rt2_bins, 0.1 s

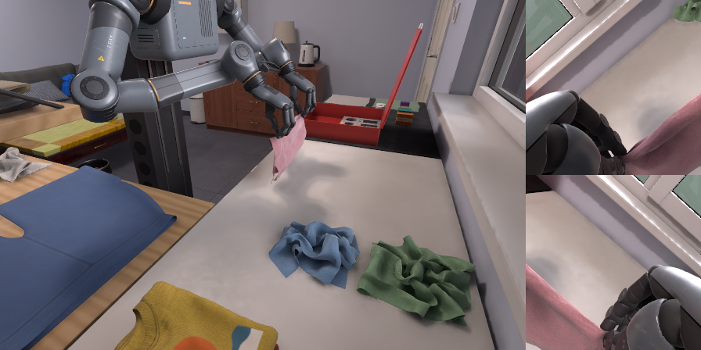R 457 -125 928, 4 1 -100, 100 5 4, 0, tips 16 45 121, 24 57 124, 6 57 123, -13 53 121. L 460 86 928, 4 -1 -100, -100 6 -4, 0, tips 16 -43 121, 24 -57 125, 6 -57 124, -13 -51 121. Base. Camera 718 -858 1199, -35 81 -47, 92 39 0

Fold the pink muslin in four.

0 125 129 126 128 130 128 255 128 128 128 128 128 128 128 128 128 128 128 128 125 128 127 128 130 128 255 128 128 128 128 128 128 128 128 128 128 128 128 128 128 128
